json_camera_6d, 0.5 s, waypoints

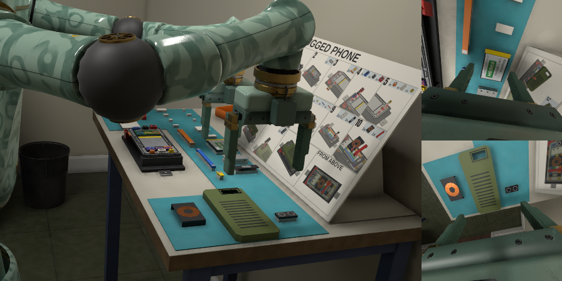R 85 37 809, -9 94 33, 94 -3 35, 110. L 24 -19 1157, -11 94 32, 93 -2 37, 68. Base. Camera 403, 10 -94 -33
{"right": {"position": [0.085, 0.037, 0.809], "rotation": [-0.342, -0.340, 0.876, 0.935, -0.031, 0.352], "gripper": 0.110}, "left": {"position": [0.024, -0.019, 1.157], "rotation": [-0.351, -0.341, 0.872, 0.930, -0.018, 0.367], "gripper": 0.068}, "base": [0.000, 0.000, 0.000]}

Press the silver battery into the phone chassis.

{"right": {"position": [0.085, 0.037, 0.809], "rotation": [-0.341, -0.340, 0.876, 0.935, -0.031, 0.353], "gripper": 0.110}, "left": {"position": [0.027, -0.014, 1.162], "rotation": [-0.352, -0.339, 0.872, 0.931, -0.028, 0.365], "gripper": 0.068}, "base": [0.000, 0.000, 0.000]}
